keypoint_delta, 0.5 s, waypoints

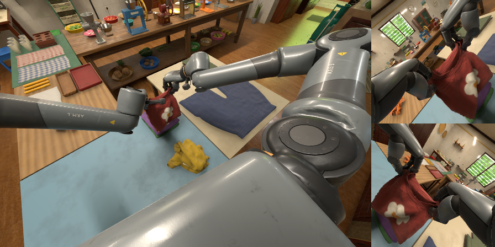R -74 438 482, -14 99 8, -88 -16 45, 0, tips 18 45 120, 25 61 125, 6 59 124, -13 53 120. L -185 444 389, -5 99 14, 31 15 -94, 0, tips 14 -45 120, 24 -58 124, 6 -59 125, -13 -54 121. Base. Camera 688, 0 83 55, 100 0 0

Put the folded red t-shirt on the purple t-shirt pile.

R490544504506500496505501495t502523488i498479491m500491496r500500500 L495543500500500493499501493t506476488i498518492m500510496r500500500
